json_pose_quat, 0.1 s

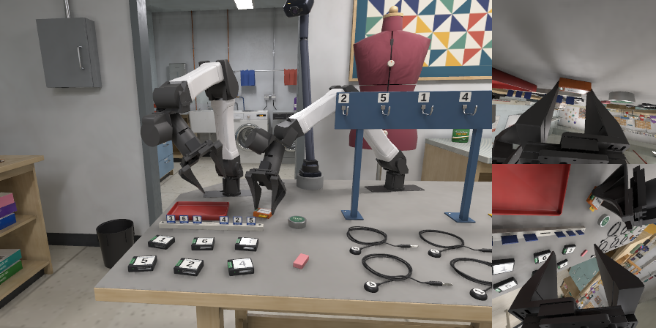R 313 -350 920, 22 58 -78, -37 79 48, 68. L 260 -204 815, 60 -32 -73, 48 88 1, 49. Camera 1100 -304 1152, -97 5 -23, 6 100 -1
{"right": {"position": [0.313, -0.350, 0.920], "rotation": [0.165, -0.150, 0.933, 0.283], "gripper": 0.068}, "left": {"position": [0.260, -0.204, 0.815], "rotation": [0.356, 0.234, 0.901, -0.087], "gripper": 0.049}}

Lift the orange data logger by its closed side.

{"right": {"position": [0.302, -0.330, 0.923], "rotation": [0.153, -0.150, 0.933, 0.291], "gripper": 0.063}, "left": {"position": [0.250, -0.185, 0.820], "rotation": [0.339, 0.270, 0.896, -0.097], "gripper": 0.039}}
